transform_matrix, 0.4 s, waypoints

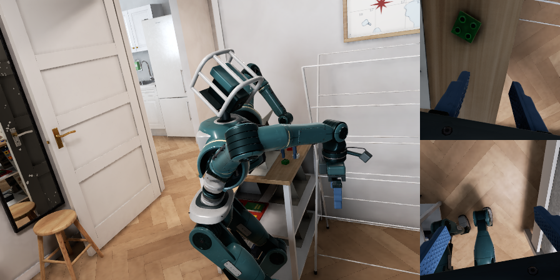R 410 -255 997, 0 0 -100, 0 -100 0, 110. L 232 416 835, 1 -1 -100, 96 -30 1, 52. Base. Camera 343 -1152 1531, -31 89 -33, 95 27 -17
right matrix: 1.000 -0.002 0.001 0.410 -0.002 -1.000 0.001 -0.255 0.001 -0.001 -1.000 0.997; gripper: 0.110
left matrix: 0.296 0.955 0.005 0.232 0.955 -0.296 -0.012 0.416 -0.010 0.008 -1.000 0.835; gripper: 0.052
base: 0.000 0.000 0.000

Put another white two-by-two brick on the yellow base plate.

right matrix: 1.000 -0.002 0.001 0.409 -0.002 -1.000 0.000 -0.255 0.001 0.000 -1.000 0.997
left matrix: 0.279 0.960 -0.007 0.259 0.960 -0.279 0.007 0.552 0.005 -0.008 -1.000 0.810
